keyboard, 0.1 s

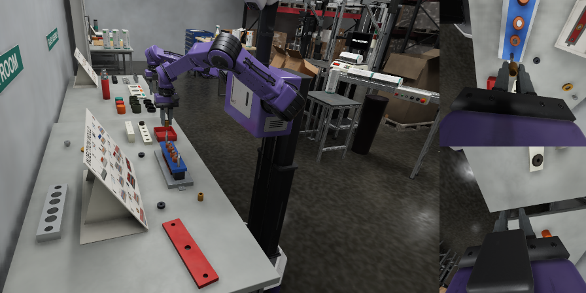R -334 458 1581, 0 100 0, -93 0 -37, 27. L -196 462 1153, 0 100 0, -93 0 -38, 20. Base. Camera 635, 3 44 90, 100 -8 0

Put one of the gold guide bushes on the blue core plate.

L> f2 w1 x20
